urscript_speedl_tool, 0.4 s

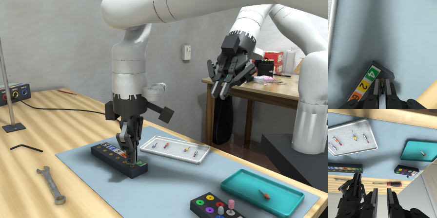R 142 139 630, -41 76 -50, 77 0 -64, 15. L -73 276 551, 0 100 0, -19 0 -98, 8. Camera 333, 0 29 96, 100 0 0

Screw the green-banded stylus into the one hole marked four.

speedl(in_tool([0.000, 0.000, 0.000, 0.00, 0.00, 0.00]), a=5) # right
rq_move(210) # right
speedl(in_tool([0.001, 0.001, 0.001, 0.00, 0.01, -0.24]), a=5) # left
rq_move(193) # left
